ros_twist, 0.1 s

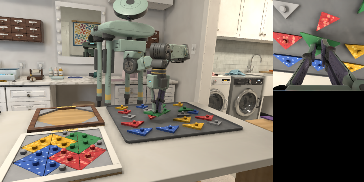R 743 -141 71, 0 0 -100, 2 100 0, 12. Base. Camera 1373 -589 293, -86 47 -19, 47 88 4

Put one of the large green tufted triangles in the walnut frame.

twist: {linear: {x: -0.152, y: -0.163, z: 0.037}, angular: {x: -0.01, y: 0.00, z: -0.31}}
gripper: {position: 0.000}
cmd_vel: {linear: {x: 0.000, y: 0.000}, angular: {z: 0.00}}
